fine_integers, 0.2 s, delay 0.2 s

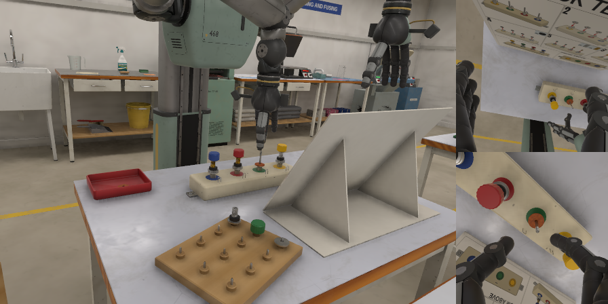R 413 -85 129, 0 0 -100, -59 80 0, 43, tips 0 -31 145, 23 104 128, 0 30 147, -23 104 128. L 620 95 312, 0 0 -100, 0 -100 0, 126, tips 0 76 145, 23 -74 147, 0 -74 147, -23 -74 147. Base. Camera 982 -713 357, -71 63 -30, 65 76 7
41347,-8511,12871,-9832,29817,47,4296,0,-3104,14468,2303,10354,12827,0,2962,14659,-2303,10354,12827,62018,9454,31232,-31401,5,40,12610,0,7575,14486,2303,-7409,14653,0,-7409,14653,-2303,-7409,14653,0,0,0

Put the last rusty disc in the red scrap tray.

40941,-7900,7951,-9817,29841,105,4315,0,-3107,14430,2303,10379,12855,0,3002,14669,-2303,10379,12855,62053,9410,31209,-31401,2,22,12610,0,7576,14485,2303,-7409,14653,0,-7409,14653,-2303,-7409,14653,2,5,2
